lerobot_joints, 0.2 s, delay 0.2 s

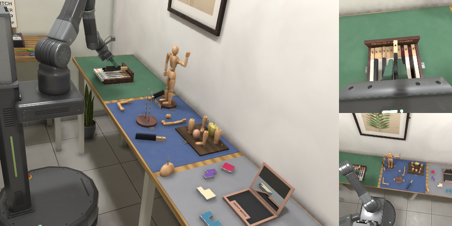R joints -41 47 118 -121 30 -20, 471 271 88, 64 -2 -77, -2 -100 0, 9. Torso joints 521. Base. Camera -211 -1418 799, 48 73 -48, 86 -49 13
{"j1.pos": -40.6, "j2.pos": 47.4, "j3.pos": 117.6, "j4.pos": -121.3, "j5.pos": 30.1, "j6.pos": -20.3, "grip.pos": 9, "t1.pos": 520.6, "forward.pos": 0.0, "left.pos": 0.0, "turn_left.pos": 0.0}

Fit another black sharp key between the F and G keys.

{"j1.pos": -40.0, "j2.pos": 48.2, "j3.pos": 117.3, "j4.pos": -123.2, "j5.pos": 29.3, "j6.pos": -21.9, "grip.pos": 0, "t1.pos": 520.6, "forward.pos": 0.1, "left.pos": -0.1, "turn_left.pos": 0.0}
